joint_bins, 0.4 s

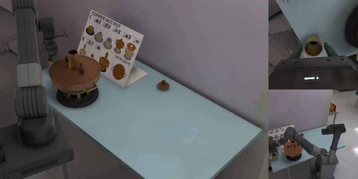R joints -74 60 65 0 55 73, 296 575 79, 0 0 -100, 0 -100 0, 78. Torso joints 491. Base. Camera -101 -1224 1262, 35 71 -61, 89 -45 0

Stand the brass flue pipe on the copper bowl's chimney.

128 129 128 128 127 128 88 128 128 128 128
